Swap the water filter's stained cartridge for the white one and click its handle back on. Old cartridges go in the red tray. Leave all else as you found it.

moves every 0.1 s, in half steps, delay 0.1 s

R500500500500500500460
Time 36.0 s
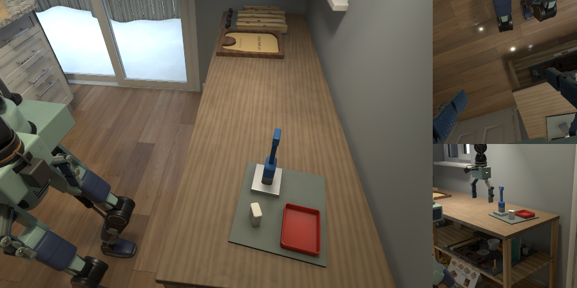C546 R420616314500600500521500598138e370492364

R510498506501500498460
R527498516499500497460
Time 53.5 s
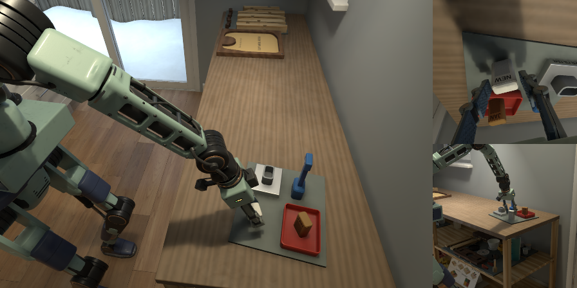C546 R524661342542591505487500599056e430537334

hold
hold
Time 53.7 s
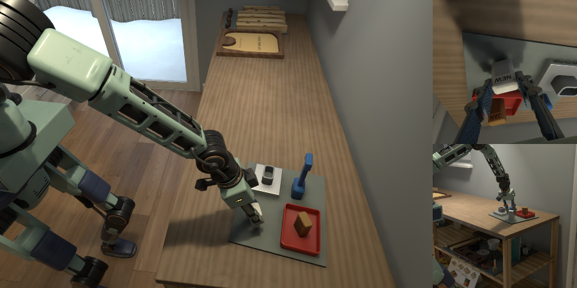C546 R524661342542591505487500599043e430537334

hold
R500500500500500500494
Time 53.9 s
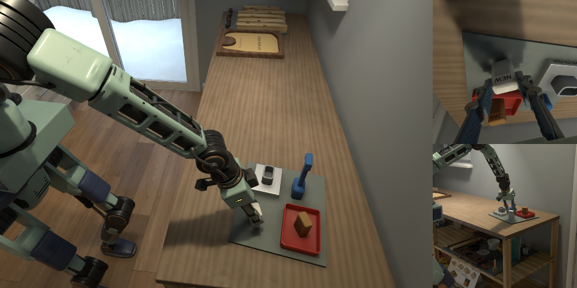C546 R524661342542591505487500599043e430537334

R500498500
R500484500
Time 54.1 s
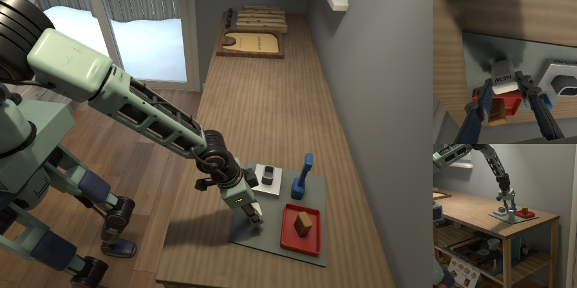C546 R524661342542591505487500599043e430537334

R501464503
R502440508500504500500
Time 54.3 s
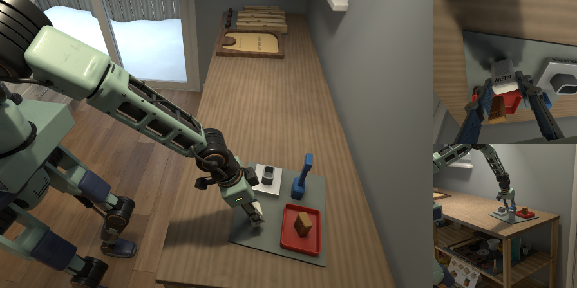C546 R525658342542591505487500599043e430536334

R506422517500508500500
R515422537500512500500
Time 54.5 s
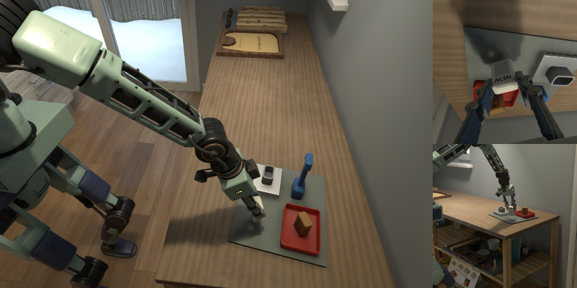C546 R525651343542591505489500599043e428533335

R526434558500520500500
R535456574500526500500
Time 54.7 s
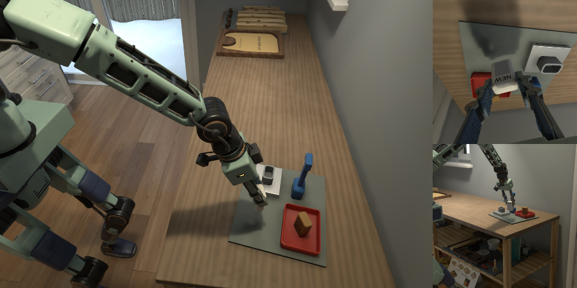C546 R527643348542591503495500600043e426527339

R539476584500530500500
R539490586498532499500
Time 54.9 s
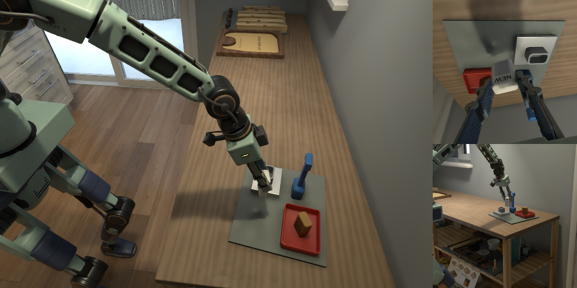C546 R531639357542591498505499600043e428525348

R539498586498530499500
R533504573500526500500
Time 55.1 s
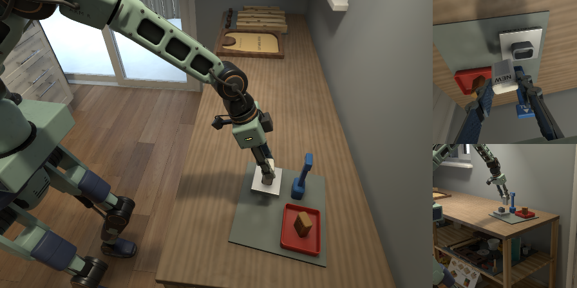C546 R535638366541591493517500599043e431525360

R526512553500520500500
R515522530500512500500e518526529
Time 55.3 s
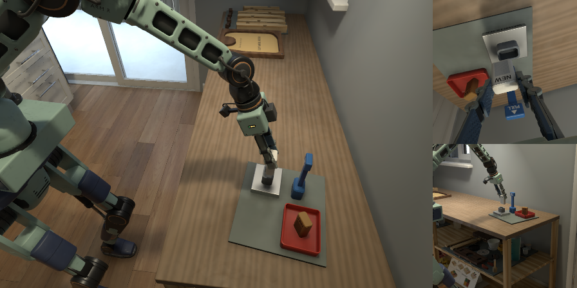C546 R538639374540591489526500597043e435528369

R505528515e512520512
R502520504e506510501
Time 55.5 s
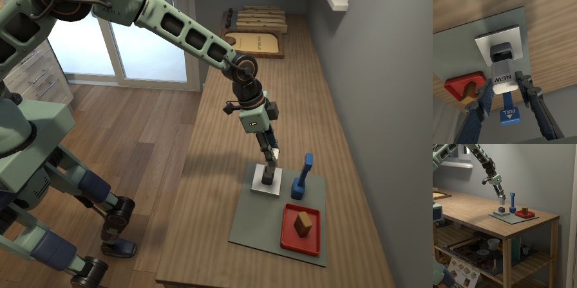C546 R539642376540591487529501596043e437531373

R500506500501500498500e503502499
Re498498499
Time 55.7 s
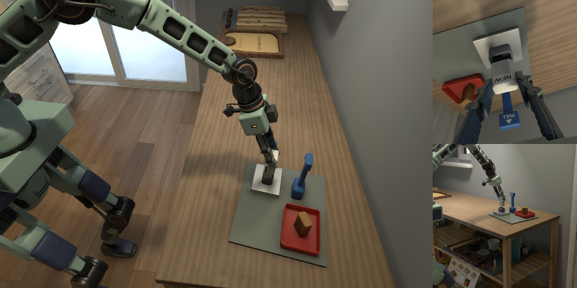C546 R540643377540591488529500596043e438533373

hold
R500500500
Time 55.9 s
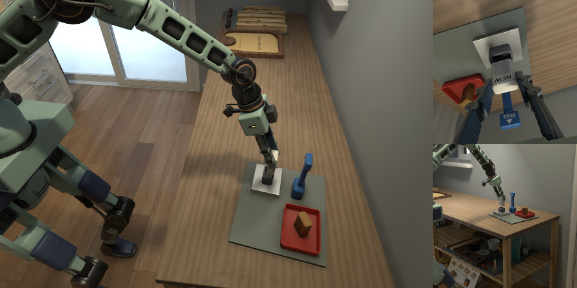C546 R540643377540591488529500596043e437532373

R500506500
R497510501
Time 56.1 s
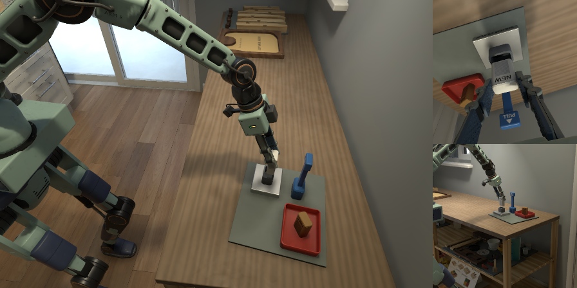C546 R540643377540591488529500596043e437532373

R497512501
R497510501
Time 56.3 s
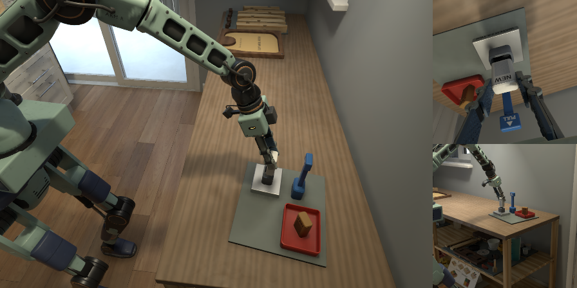C546 R539645377540591488529500596043e438533373

R497512501
R500512500
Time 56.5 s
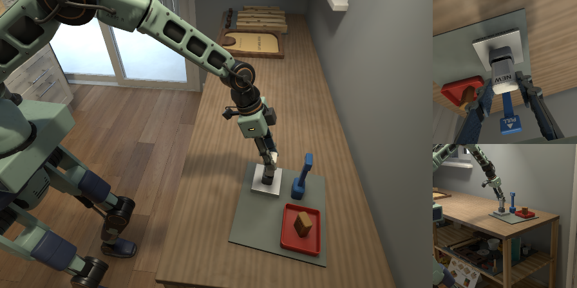C546 R539646377540591488529500596043e438533374

R500512500
R500510500
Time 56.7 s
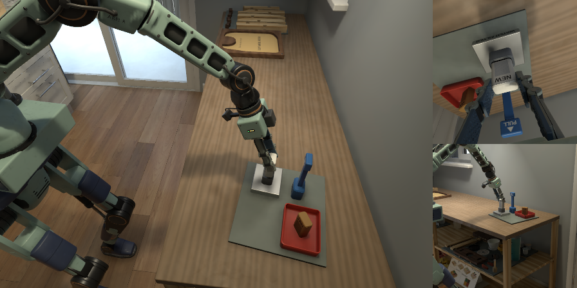C546 R539647377540591488529500596043e438534374

R501514498
R501516498
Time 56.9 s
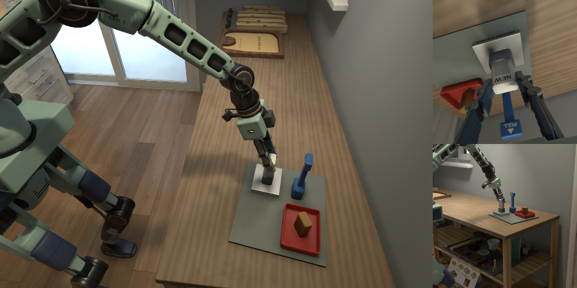C546 R539648377540591488529500596043e439534374

R501512498
R503510499
